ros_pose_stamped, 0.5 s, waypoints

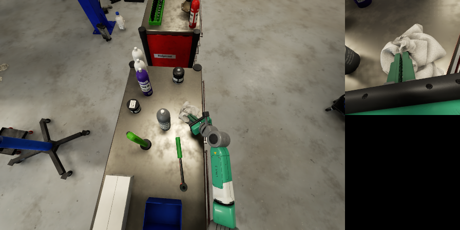R 501 -87 1011, 66 48 -57, 59 -81 0, 3. Base. Camera 256 4 1651, 36 2 -93, 7 -100 0
pose: {position: {x: 0.5011, y: -0.0866, z: 1.0114}, orientation: {x: -0.844, y: -0.274, z: -0.439, w: 0.141}}
gripper: {position: 0.0034}
base: {forward: 0.0000, left: 0.0000, turn_left: 0.000}

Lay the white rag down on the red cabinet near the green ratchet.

pose: {position: {x: 0.5011, y: -0.0866, z: 1.0014}, orientation: {x: -0.844, y: -0.271, z: -0.441, w: 0.142}}
gripper: {position: 0.0000}
